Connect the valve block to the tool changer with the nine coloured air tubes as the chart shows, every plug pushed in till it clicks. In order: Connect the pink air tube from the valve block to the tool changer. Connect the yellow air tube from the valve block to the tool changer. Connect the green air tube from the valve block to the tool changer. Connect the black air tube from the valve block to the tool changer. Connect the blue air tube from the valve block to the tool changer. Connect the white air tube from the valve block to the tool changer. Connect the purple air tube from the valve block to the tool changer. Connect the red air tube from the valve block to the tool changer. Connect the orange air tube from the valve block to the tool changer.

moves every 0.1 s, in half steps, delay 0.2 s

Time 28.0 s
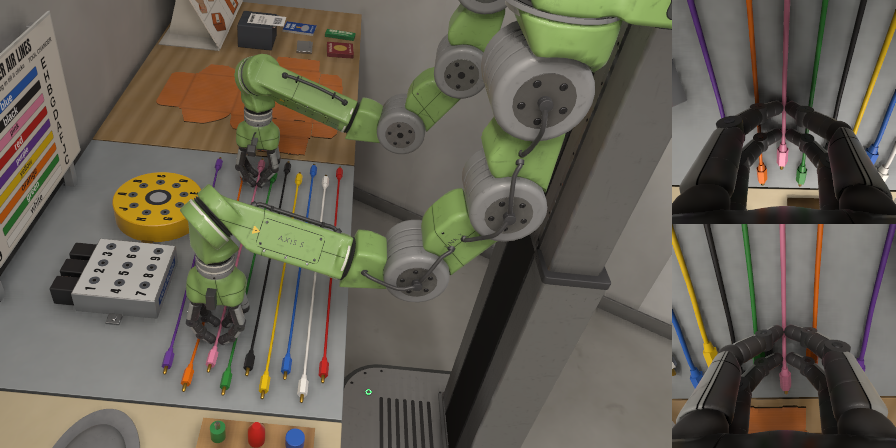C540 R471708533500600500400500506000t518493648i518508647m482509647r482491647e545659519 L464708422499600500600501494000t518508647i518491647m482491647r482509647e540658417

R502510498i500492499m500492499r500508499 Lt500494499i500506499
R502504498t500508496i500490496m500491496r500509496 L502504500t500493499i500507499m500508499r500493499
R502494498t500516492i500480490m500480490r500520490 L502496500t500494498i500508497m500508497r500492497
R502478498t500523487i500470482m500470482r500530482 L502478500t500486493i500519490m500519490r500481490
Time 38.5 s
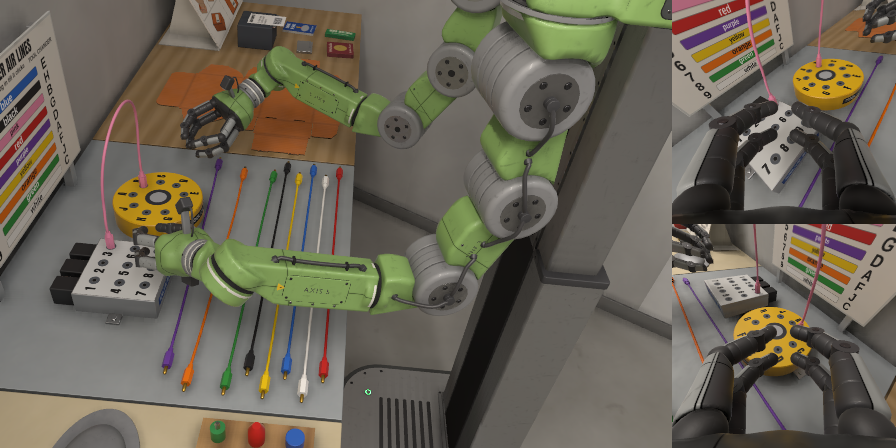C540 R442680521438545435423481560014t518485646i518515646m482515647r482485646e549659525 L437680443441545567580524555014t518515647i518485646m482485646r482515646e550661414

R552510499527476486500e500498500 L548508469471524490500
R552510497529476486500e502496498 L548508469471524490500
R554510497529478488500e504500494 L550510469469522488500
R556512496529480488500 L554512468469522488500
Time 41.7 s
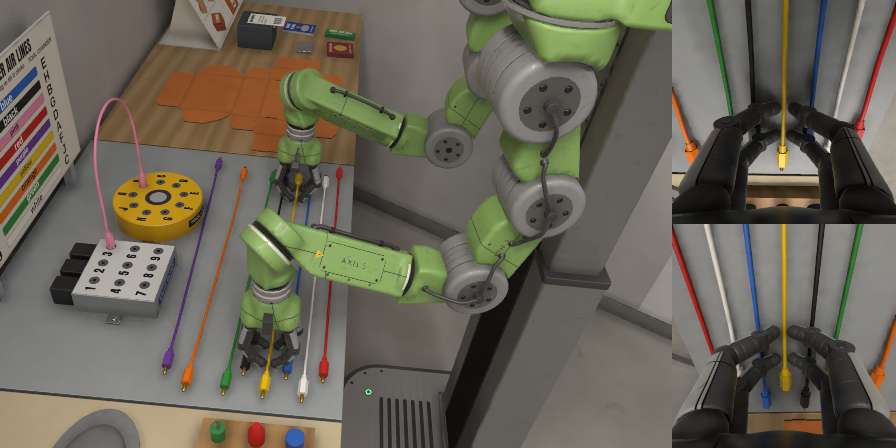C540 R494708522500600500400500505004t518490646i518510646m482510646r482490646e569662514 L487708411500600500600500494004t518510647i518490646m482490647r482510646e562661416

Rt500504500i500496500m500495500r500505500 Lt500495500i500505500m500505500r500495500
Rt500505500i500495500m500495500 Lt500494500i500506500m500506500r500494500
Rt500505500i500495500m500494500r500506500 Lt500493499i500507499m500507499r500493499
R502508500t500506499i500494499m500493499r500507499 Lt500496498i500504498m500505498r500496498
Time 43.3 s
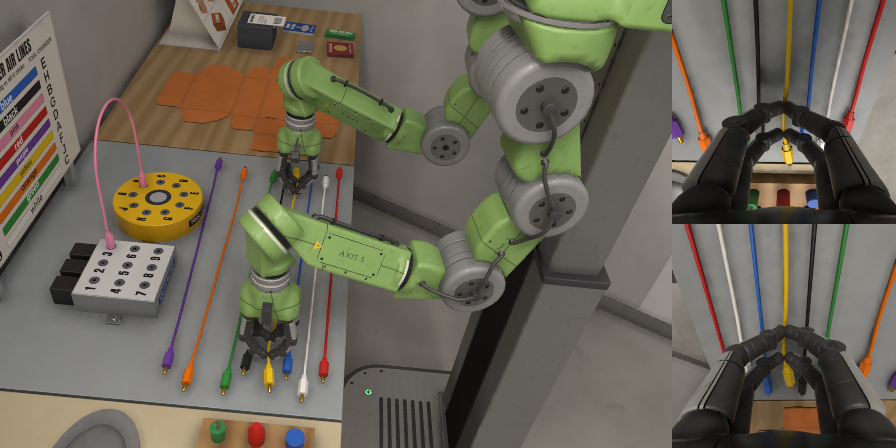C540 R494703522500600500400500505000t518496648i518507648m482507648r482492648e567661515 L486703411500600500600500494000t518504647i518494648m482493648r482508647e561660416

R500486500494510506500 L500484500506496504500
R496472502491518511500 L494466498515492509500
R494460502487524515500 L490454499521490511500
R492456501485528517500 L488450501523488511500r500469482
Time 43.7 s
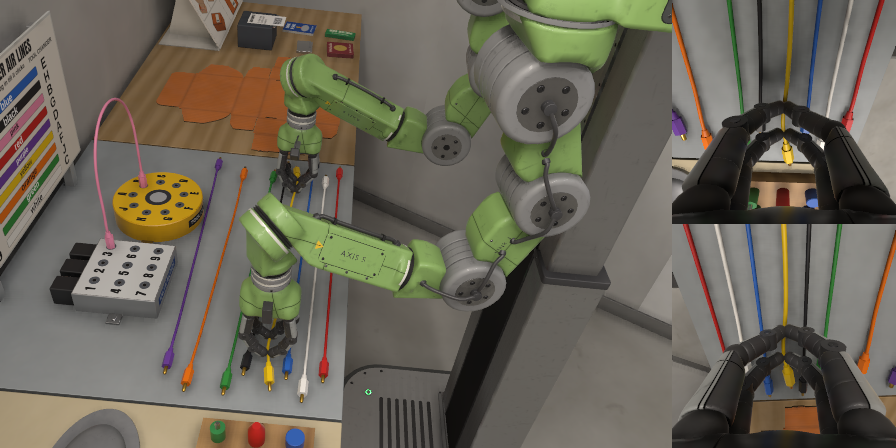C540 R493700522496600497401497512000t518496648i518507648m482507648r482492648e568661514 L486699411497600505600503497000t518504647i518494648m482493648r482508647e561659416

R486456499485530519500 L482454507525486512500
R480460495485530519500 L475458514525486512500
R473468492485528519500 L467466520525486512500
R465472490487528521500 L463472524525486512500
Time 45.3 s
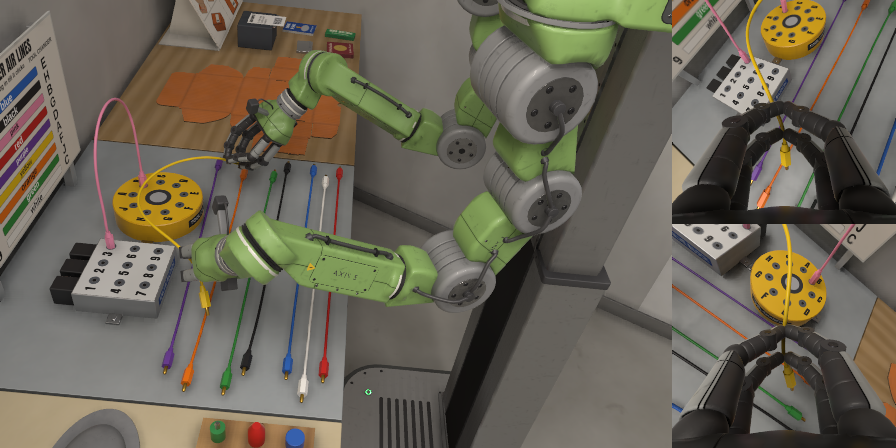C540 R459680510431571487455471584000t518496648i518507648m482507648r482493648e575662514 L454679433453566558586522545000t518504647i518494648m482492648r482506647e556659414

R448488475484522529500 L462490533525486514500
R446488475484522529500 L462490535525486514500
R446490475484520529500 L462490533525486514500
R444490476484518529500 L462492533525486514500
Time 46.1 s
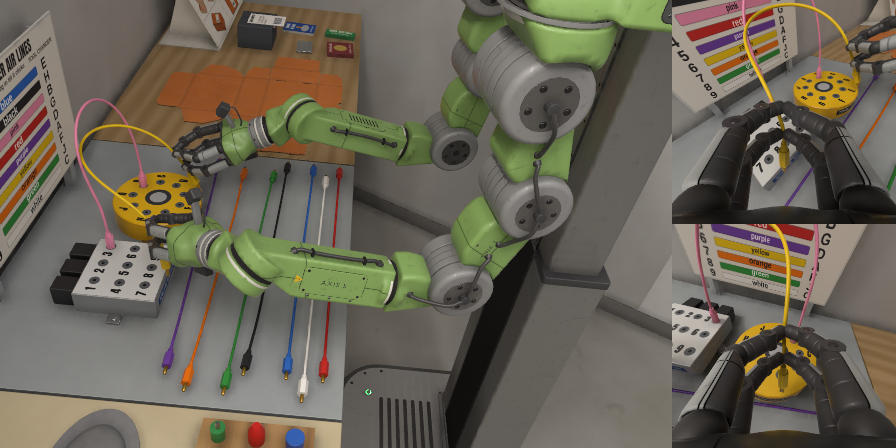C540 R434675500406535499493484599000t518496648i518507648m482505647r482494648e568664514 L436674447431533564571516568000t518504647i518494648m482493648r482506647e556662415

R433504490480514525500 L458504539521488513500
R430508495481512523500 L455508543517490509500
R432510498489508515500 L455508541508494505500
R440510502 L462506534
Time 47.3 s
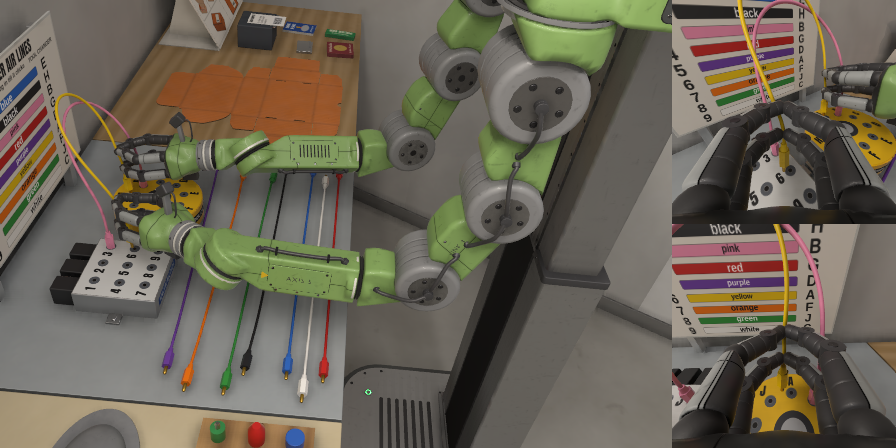C540 R410677499401516506506500600000t518496648i518507648m482505647r482494648e547663510 L420676460423516561563510577000t518504647i518494648m482493648r482506647e545662417

hold
hold
hold
hold
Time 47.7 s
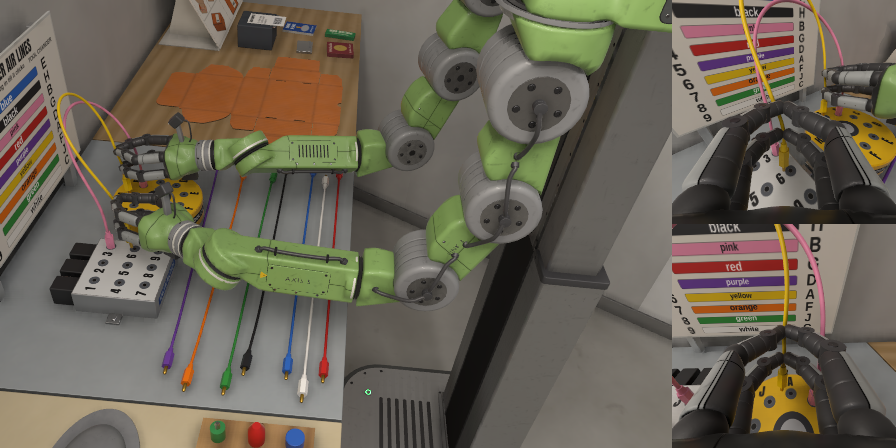C540 R410677499401516506506500600000t518496648i518507648m482505647r482494648e547663510 L420676460423516561563510577000t518504647i518494648m482493648r482506647e545662417

R502498500
hold
hold
hold
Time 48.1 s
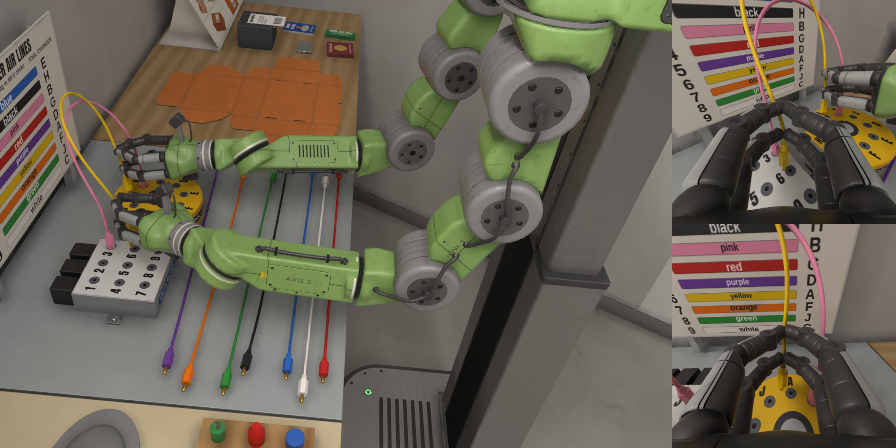C540 R410677499401516506506500600000t518496648i518507648m482505647r482494648e547663510 L420676460423516561563510577000t518504647i518494648m482493648r482506647e545662417

hold
hold
hold
hold
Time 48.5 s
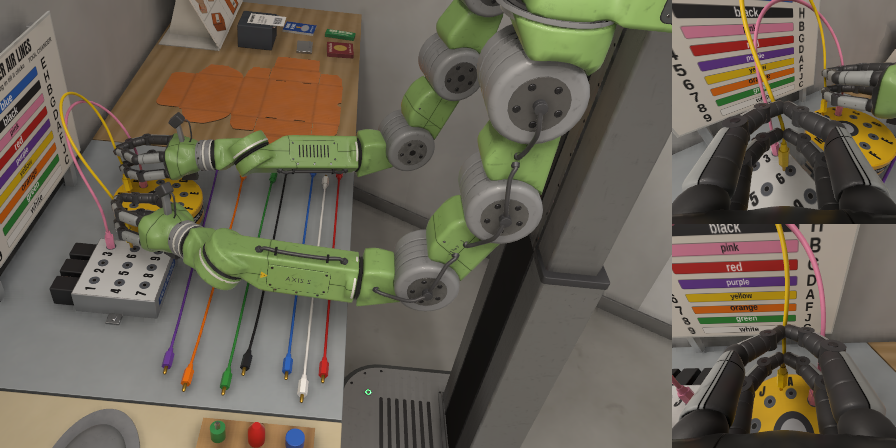C540 R410677499401516506506500600000t518496648i518507648m482505647r482494648e547663510 L420676460423516561563510577000t518504647i518494648m482493648r482506647e545662417

hold
hold
R502500502508498499500 L500500504504500498500
R502500504514498501500 L498502506508498495500
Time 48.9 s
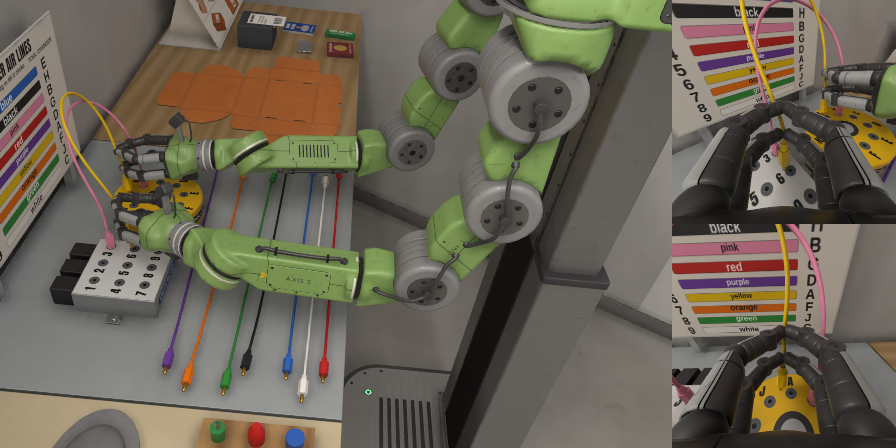C540 R410677499401516506506500600000t518496648i518507648m482505647r482494648e547663510 L420676460423516561563510577000t518504647i518494648m482493648r482506647e545662417

R502500506516498501500 L499502508508498493500
R500500504514498499500 L500502506508500493500
R500500502508498499500 L500500504
R502498502504498500500
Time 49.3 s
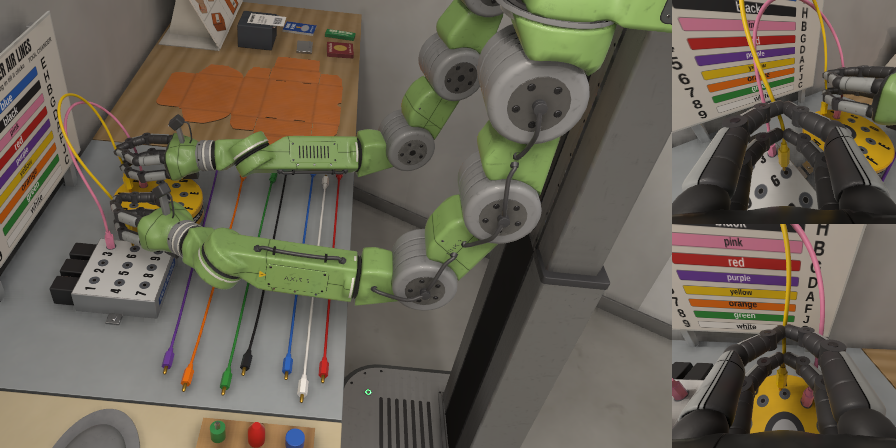C540 R410677500401515506505490599000t518496648i518507648m482505647r482494648e547663510 L419677462423515562563503578000t518504647i518494648m482493648r482506647e544662417

hold
hold
hold
hold
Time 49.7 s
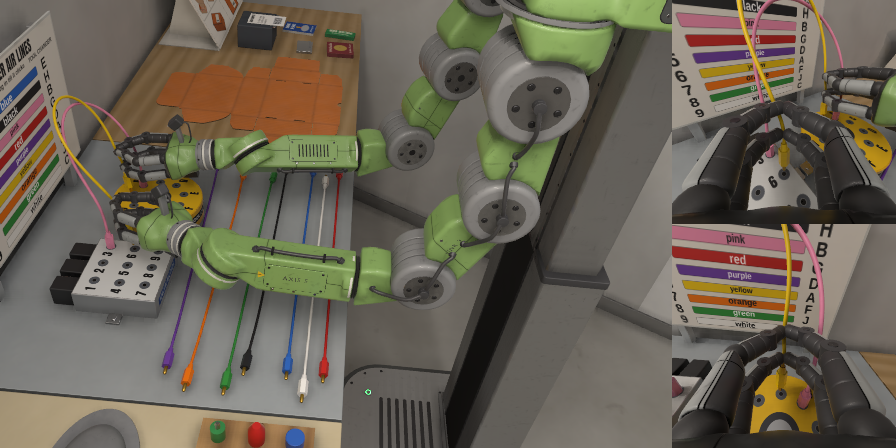C540 R410677500401516506504488599000t518496648i518507648m482505647r482494648e547663510 L419677462423515562563502578000t518504647i518494648m482493648r482506647e544662417

hold
hold
hold
hold
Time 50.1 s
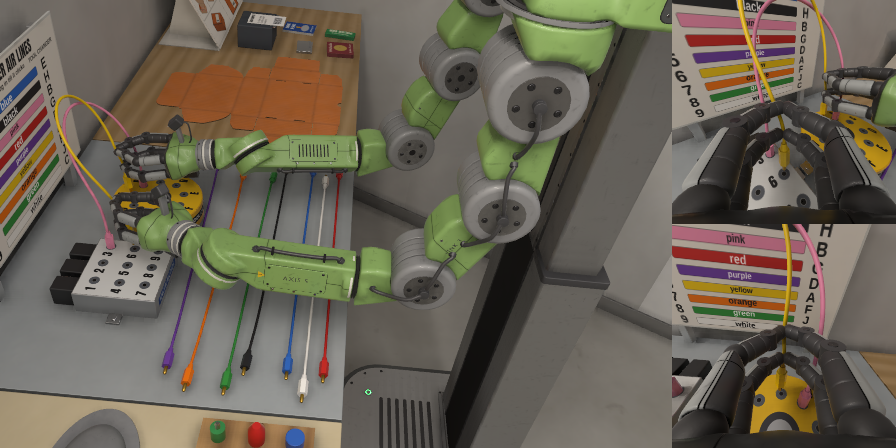C540 R410677500401516506504488599000t518496648i518507648m482505647r482494648e547663510 L419677462423515562563502578000t518504647i518494648m482493648r482506647e544662417

hold
hold
hold
hold
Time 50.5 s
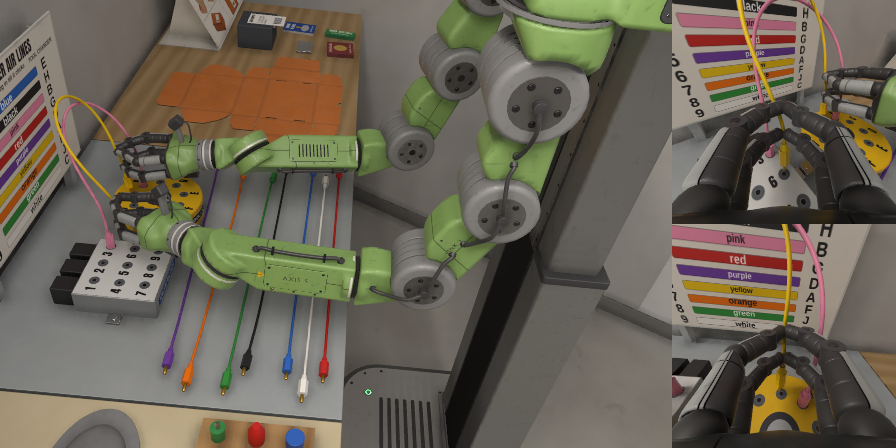C540 R410677500401516506504488599000t518496648i518507648m482505647r482494648e547663510 L419677462423515562563502578000t518504647i518494648m482493648r482506647e544662417

hold
hold
R504504504 L504502498
R506508506 L504508498
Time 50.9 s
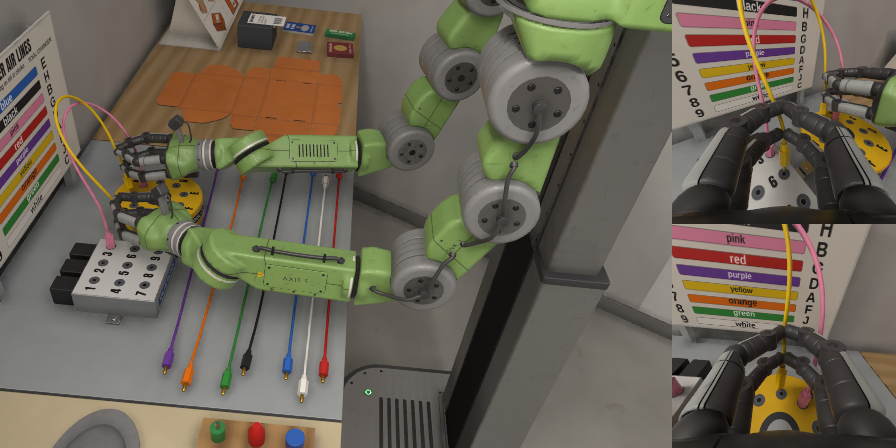C540 R410677500401516506504488599000t518496648i518507648m482505647r482494648e547663510 L419677462423515562563502578000t518504647i518494648m482493648r482506647e544662417

R504510504 L504510500
R500508502 L502508502
R498508500 L500510502
R498510500 L500510500
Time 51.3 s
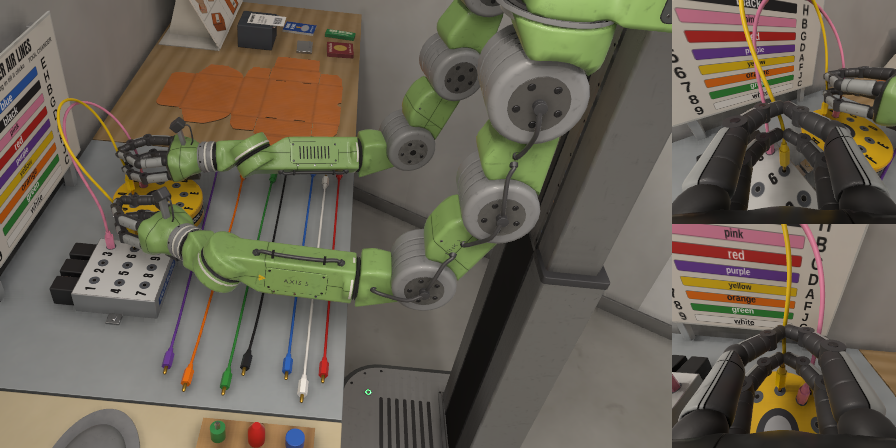C540 R410679500401516506504488599000t518496648i518507648m482505647r482494648e548663511 L419679462423515562563502578000t518504647i518494648m482493648r482506647e544662417

R504510500 L506510498
R510512501 L512510493
R512518501 L514516493
R510524499 L512524495
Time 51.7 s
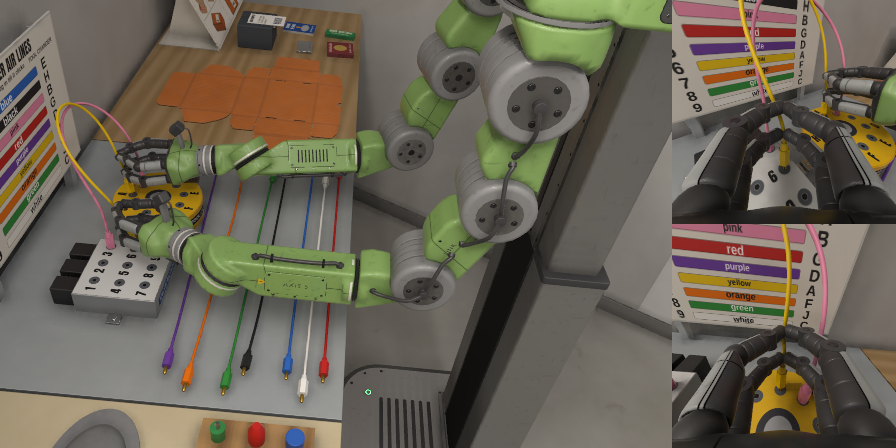C540 R410681500401515506504488599000t518496648i518507648m482505647r482494648e548663511 L420681461423515562563502578000t518504647i518494648m482493648r482506647e545662417

R504534500 L506534498
R502542500 L502538500
R502538502 L502536500
hold
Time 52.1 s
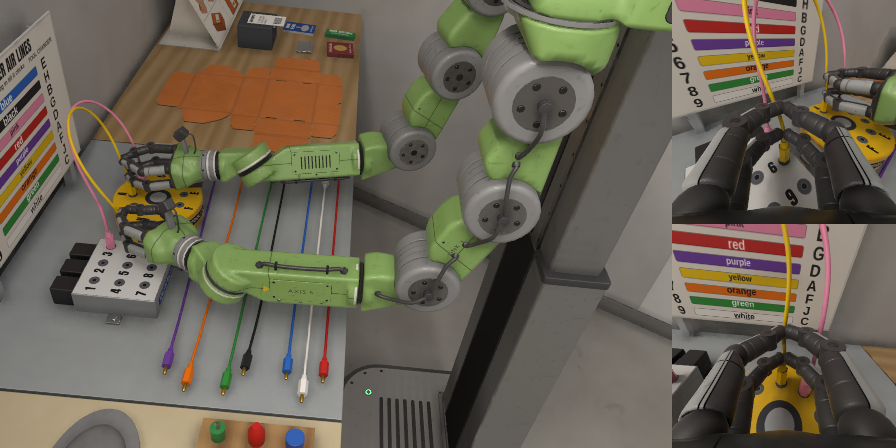C540 R411684500401514506504488599000t518496648i518507648m482505647r482494647e547663510 L421684460423514562563503578000t518504647i518494648m482494647r482505647e545662417

L502526502
hold
hold
L502524502
hold
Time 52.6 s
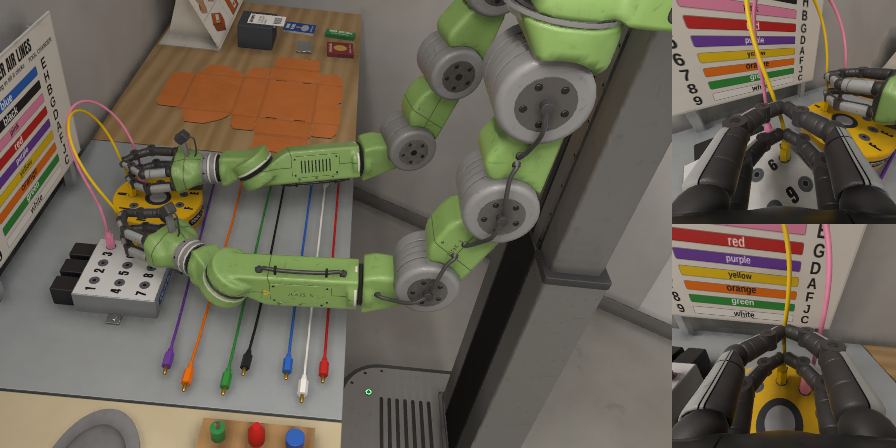C540 R411684500401513506504488599000t518496648i518507648m482505647r482494647e547663510 L421684460423513562563503578000t518504647i518494648m482494647r482505647e544662417

hold
R500508502 L502508502
R500494502t500521488i500469481m500470482 L502494502i500530481m500529482r500472483
R500496502t500513491i500477486m500479487r500521487 L502496502t500487492i500521487m500521488r500481488
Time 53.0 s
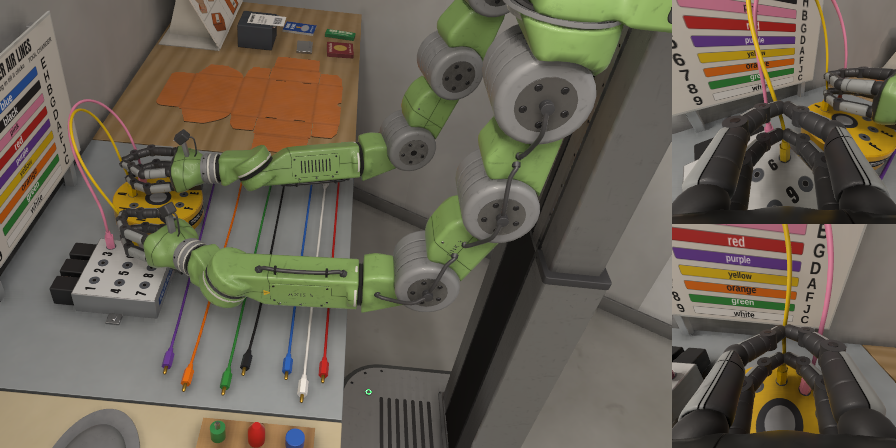C540 R411684500401514506504488599000t518496648i518507648m482505647r482494647e547663511 L421684460423514562563503578000t518504647i518494648m482494647r482505647e545662417

R500498502t500500496i500494494m500496495r500505495 L502500502500500498500t500500497i500505495m500505495r500497496
Rt500490499i500507498m500508499r500493499 L502500502t500510500i500492499m500493499r500509500
Rt500489500i500509499m500510499r500491499 Lt500510500i500491500m500491500r500510500
Ri500509501m500511501r500491501 Lm500491500r500510501
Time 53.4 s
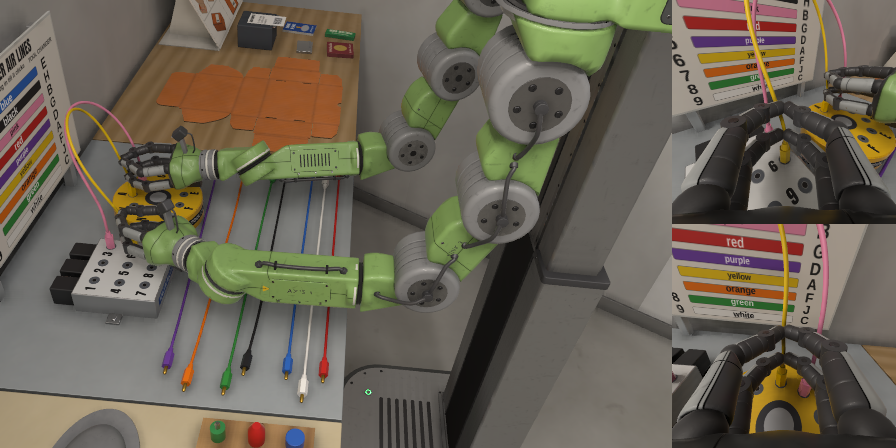C540 R411683500401515506504488599000t518493645i518507646m482507646r482492646e548663511 L421683460423515562563502578000t518507646i518494646m482492646r482507645e545663417

Ri500505501m500509501 Li500495501m500495501r500508501
Rt500499500m500508501r500499500 Li500497500r500502500
R508496501 L506496500
R532490500r500501500 L523490484m500501500r500498500
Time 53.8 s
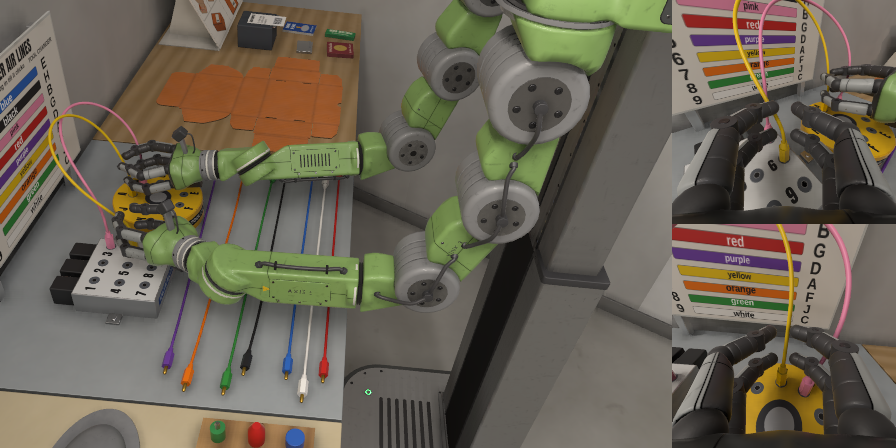C540 R411683500401516506504488599014t518485646i518515646m482515646r482484647e548663511 L421684460423515562563502578013t518515646i518486646m482484647r482517647e546663417

R560484498502500500500 L542484469
R574480497506496496500m500501501 L554484460496504498500
R570480500509490489500m500497500 L554482460492510497500
R558484504513484483500m500496500 L542484467486516495500
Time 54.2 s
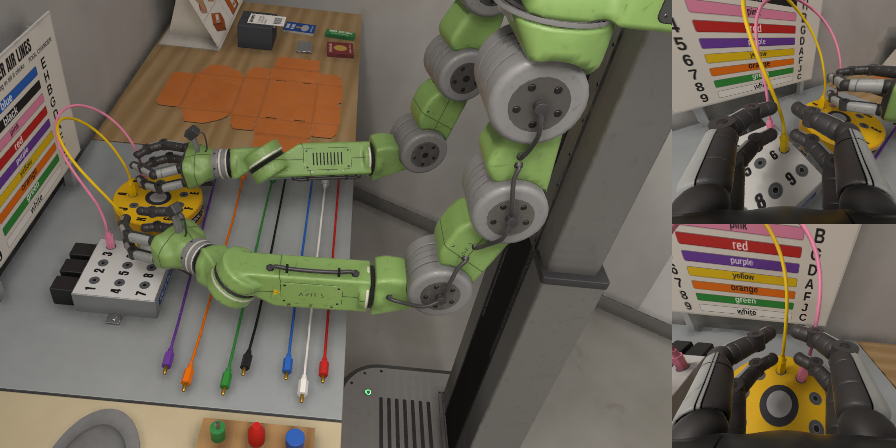C540 R421681500402517505503486599014t518485646i518515646m482519647r482485647e558665512 L428681455424517562564502577014t518515646i518485646m482485647r482515646e553663416

R547492507517480479500 L528490474482520493500
R541496507519476479500m500498500 L523494477477522491500i500501500
R541498507517476479500 L525498476477524491500
R543500509517476477500 L527498476477524491500
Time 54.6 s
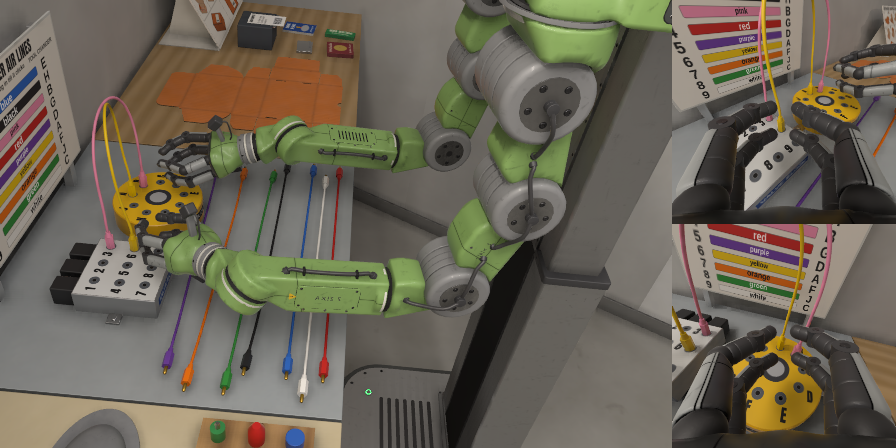C540 R432679501405531494486476596014t518485646i518515647m482516647r482485647e568664514 L436679449433528569573508568014t518515646i518485646m482485647r482515646e554662415

R543502511519476477500 L529498476475522492500
R543504513519476477500 L529500476475522492500
R541508515519476477500 L526502474476522494500
R537508518519476477500 L527506476476522494500
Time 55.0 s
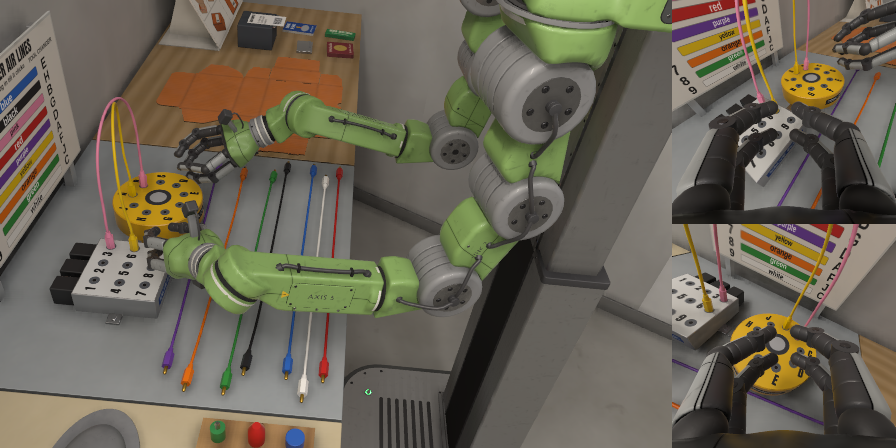C540 R441680503414548484466468588014t518485646i518515647m482515647r482485647e571663514 L442680444447544572583514553014t518515646i518485646m482485647r482515646e550661413

R537510520519478477500 L527506476475522492500
R537510520519478477500 L527508476473522492500
R537512520519478477500 L528508474474520494500
R537512520516478475500 L530510474474520494500
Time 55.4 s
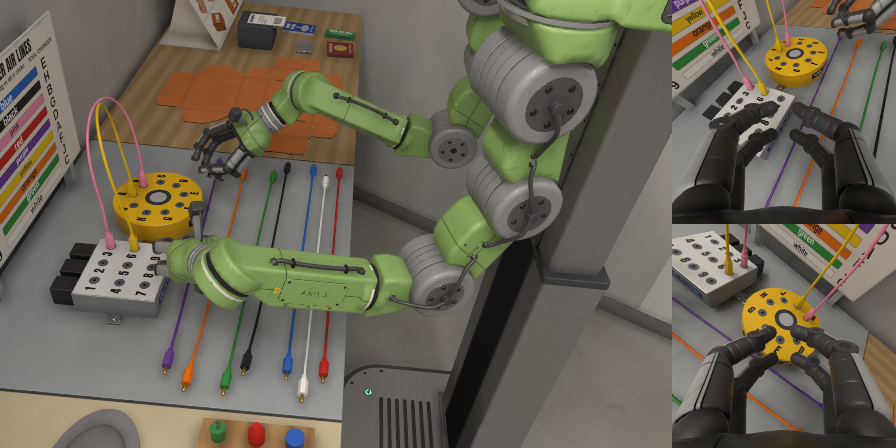C540 R449683506426563477446464576014t518485646i518515647m482515647r482485647e571662514 L448682438460559570591518537014t518515646i518485646m482485647r482515646e546659412

R537512518516478475500 L531510476472518494500
R537510520519478477500 L529510476471518492500
R537512520519478477500 L531510476471516492500
R535512520518478475500 L532510474472514494500
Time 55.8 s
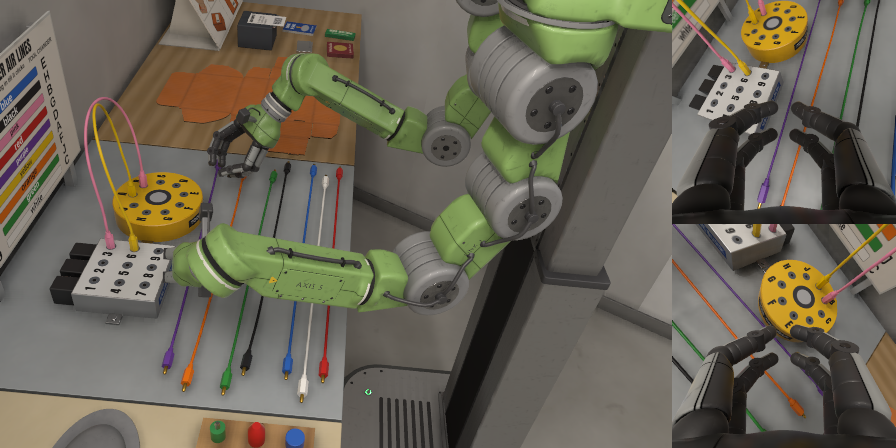C540 R458685510441577475428465560014t518485646i518515647m482515647r482485647e567661515 L454685433472574561596519521014t518515646i518485646m482485647r482515646e545658412

R535512518518478475500 L532512474469514492500
R537512518520478475500 L532512474469514492500
R537512518520478475500 L534512474469512492500
R537514518519480477500 L534514474469510492500
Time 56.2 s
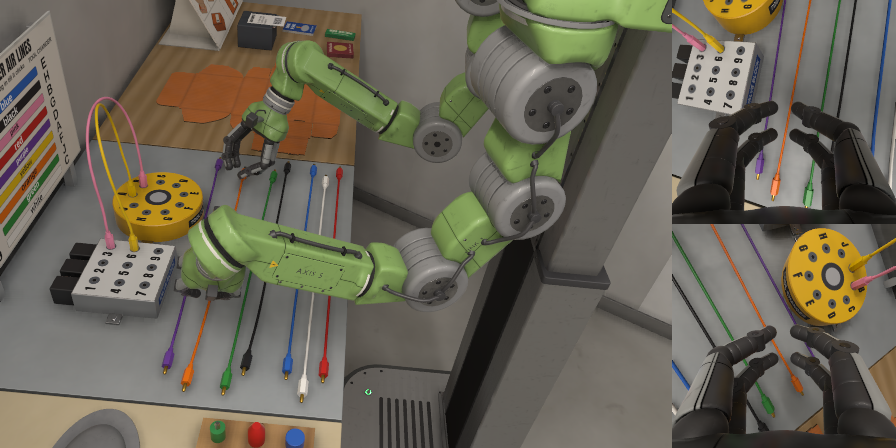C540 R466688514459589478414471543014t518485646i518515647m482515647r482485647e563660515 L461687426481587546598517507014t518515646i518485646m482485647r482515646e545657412

R537516518519480477500 L532514474469508492500
R535518516518478475500 L534518474469506490500
R533518516518478475500 L532520474469506490500
R529524514519478477500 L529526478469506488500
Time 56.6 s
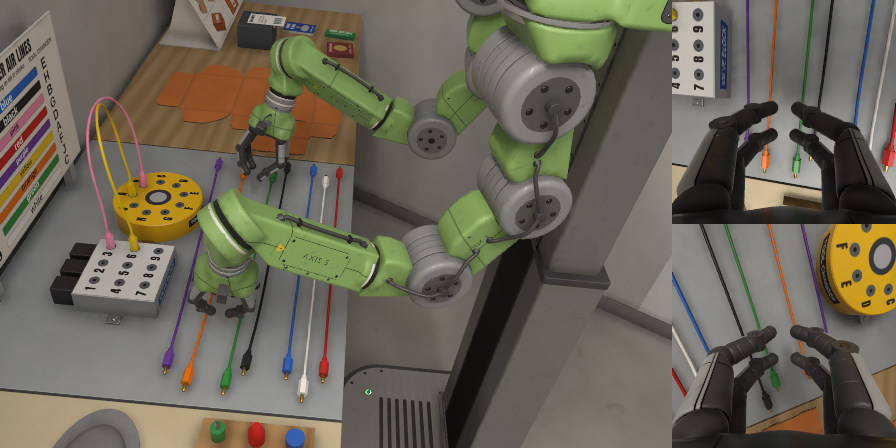C540 R474692517478597486405482525014t518485646i518515647m482515647r482485647e559658516 L468691420489596527599512498014t518515646i518485646m482485647r482515646e547656414

R523530509519478477500 L523530482469504488500
R510530503517480481500 L513530491473502490500
R502526502513486485500 L506528498480502493500
R502516500507492492500 L502520502488502495500
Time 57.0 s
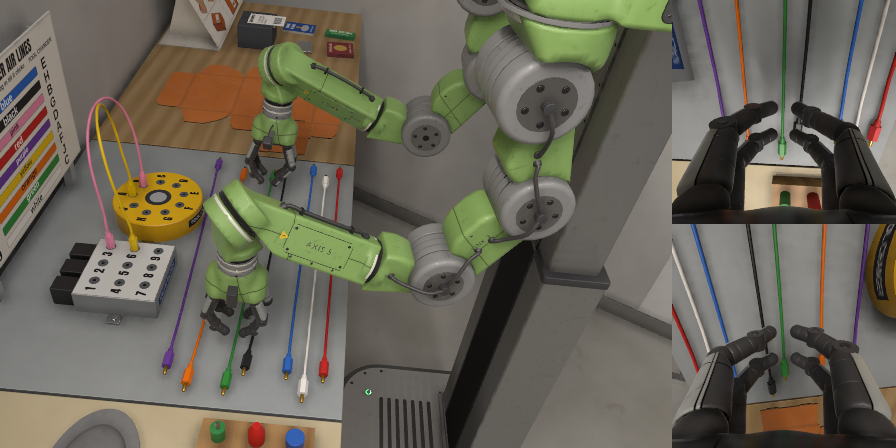C540 R479698520495600497400495507014t518485646i518515647m482515647r482485647e556657515 L473697416498600506600503493014t518515646i518485646m482485647r482515646e548657415

R502506500504496496500 L502508502
R502502500
hold
L502500500
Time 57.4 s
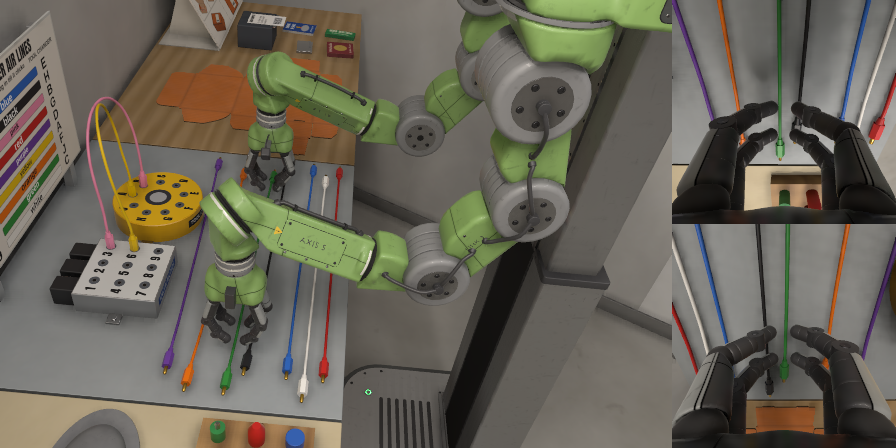C540 R479700520500600500400500503014t518485646i518515647m482515647r482485647e554657515 L473700416500600501600500492014t518515646i518485646m482485647r482515646e548657416

hold
R500502502 L500502498
R501518510498504500500 L493518484498498500500
R499534518498508500500 L488536473498496500500
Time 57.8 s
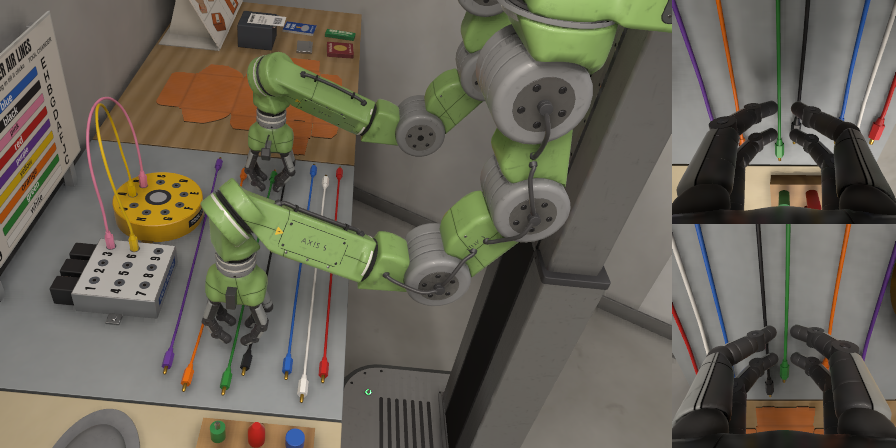C540 R479701520500600500400500503014t518485646i518515647m482515647r482485647e554657515 L473700416500600501600500492014t518515646i518485646m482485647r482515646e548658416

R501538516 L493540478
R502532506500504500500t500502500i500497500m500497500r500503500 L499532492t500498500i500502500m500503500r500498500
R502520500t500504500i500495500m500495500r500505500 L502520500t500496500i500504500m500505500r500495500
R502510500t500504500m500495500r500505500 L504510500t500496500m500505500
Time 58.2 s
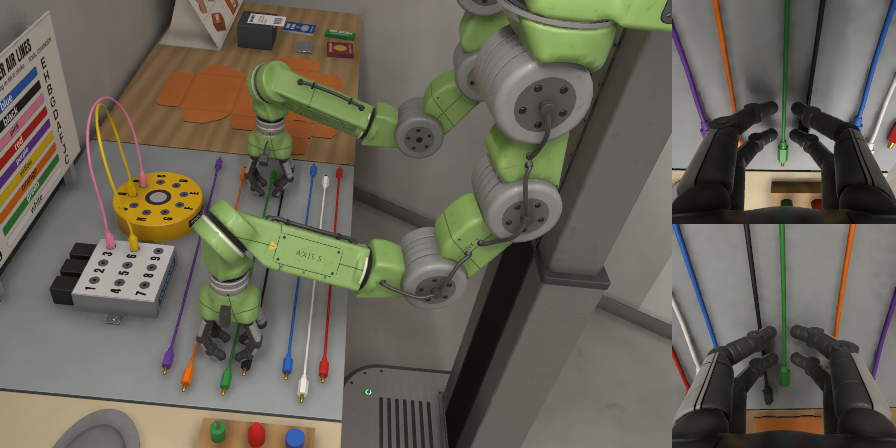C540 R478708523500600499400501508013t518485646i518515647m482515647r482485647e554659516 L471708412500600500600500494013t518515646i518486646m482485647r482514646e547659415

Rt500504500i500495500m500495500r500505500 L506508500t500496500i500504500m500505500r500496500
Rt500504500i500495500m500495500r500505500 Lt500496500i500504500m500505500r500495500
Rt500504500i500495500m500495500r500505500 Lt500496500i500504500m500505500
Rt500504500i500495500m500495500r500505500 Lt500496500i500504500m500505500r500495500
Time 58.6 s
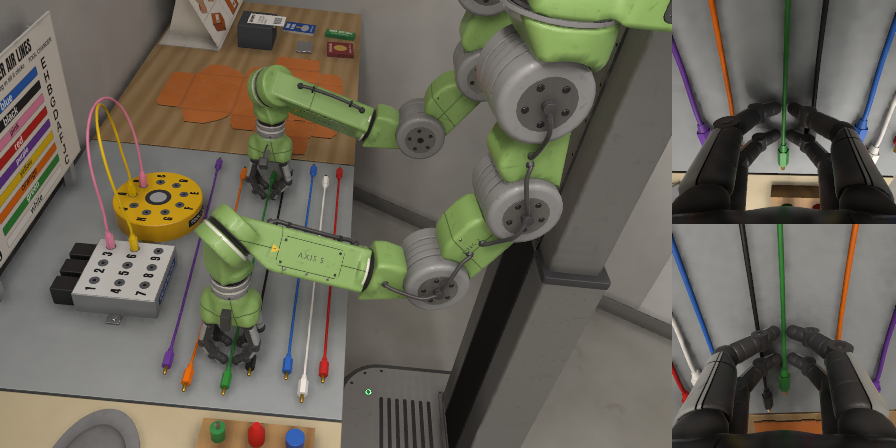C540 R478708523500600500400500508003t518490646i518509647m482510647r482490647e554659516 L471708412499600500600501494004t518510646i518490646m482490647r482510646e547659415

Rt500505500i500495500m500494500r500506500 Lt500496500i500505500m500506500r500495500
R504508498t500505500i500494500 Lt500495500i500505500r500494500
Rt500506499i500493499m500493499r500507499 Lt500494499i500506499m500507499r500493499
Rm500497499r500503499 Lt500493499i500507499m500508499r500492499
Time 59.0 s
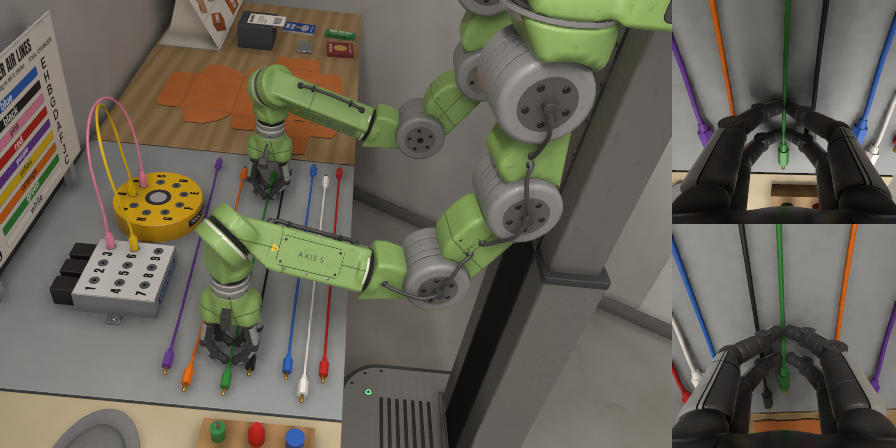C540 R478708523499600500400499508000t518492648i518507648m482509648r482491648e554659516 L471708412499600499600501494000t518507647i518492648m482491648r482509648e547659415

R504502498t500510495i500486493m500485493r500515493 L504502502t500494498i500507497m500508497r500492497
R504492498t500518491i500475486m500475487r500525487 L504492502t500487494i500519491m500519491r500481491
R502474500t500523487i500468480m500468480r500532481 L502476500t500479489i500529483m500530483r500471483
R502462500 L502462500t500477487i500532480m500533480r500467480
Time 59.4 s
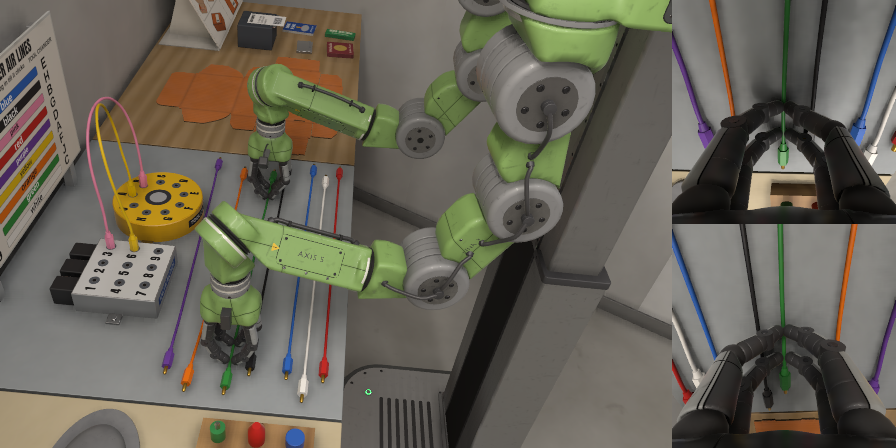C540 R478708523500600500400500508000t518493648i518506648m482508648r482492648e554659516 L471708412500600500600500494000t518506648i518492648m482492649r482508648e547659415

R506472500t500521488 L504470500
R506488500 Li500531481
Rm500469481
hold
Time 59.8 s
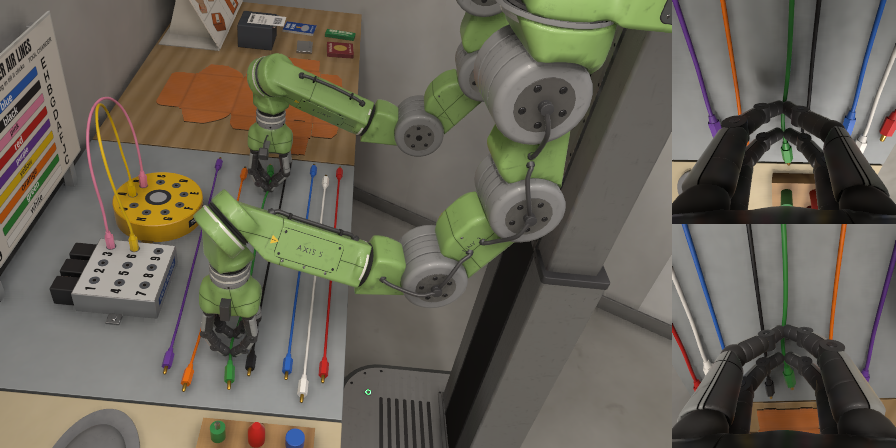C540 R479702523500600500400500508000t518495647i518505648m482507648r482492648e554657516 L471702412500600500600500494000t518504647i518494648m482493648r482507648e546658415

hold
hold
hold
hold
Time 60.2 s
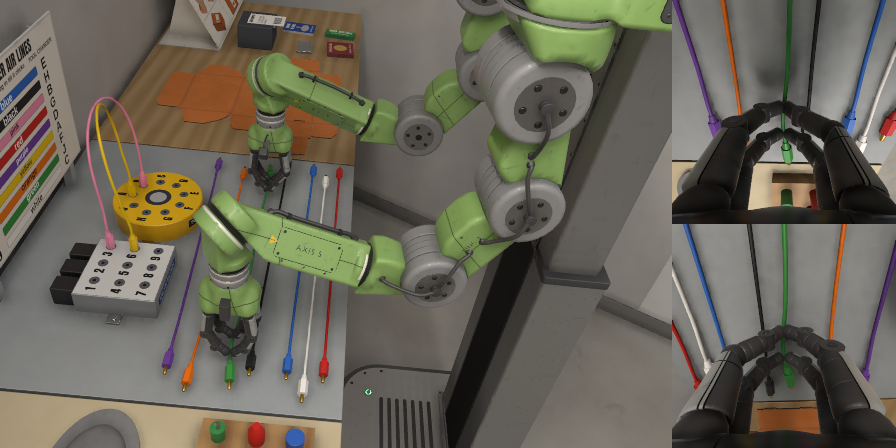C540 R478702523500600499400500508000t518495647i518505648m482507648r482492648e553657516 L471703412500600500600500494000t518504647i518493648m482493648r482507648e546658415

R500486502494508504500 L500486500508494503500
R496472502487516509500 L496474498517490509500
R492460503483522513500 L494464496523488513500
R492458503481524515500 L494460498527486512500
